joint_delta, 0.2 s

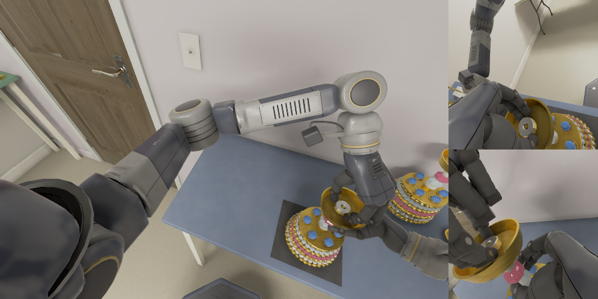R joints 94 69 -114 107 139 -43 -16, 369 -153 147, -24 88 -41, 97 26 -1, 22, tips 15 28 124, 23 64 125, 6 67 125, -10 43 56, -22 42 51. L joints -6 81 -67 69 106 -90 -59, 364 -146 228, -1 0 -100, 70 71 0, 30, tips 17 -24 124, 24 -68 125, 6 -69 125, -10 -40 58, -22 -39 53. Torso joints 590. Base. Camera 105 26 627, 60 23 -76, 36 -93 0

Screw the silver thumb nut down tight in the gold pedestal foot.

R501495498498498500494485t494514496i500496499m499490497r500499500l500500500 L536497489566464563623507t499504500i500496500m500497500r500499503l500499503 B500500500
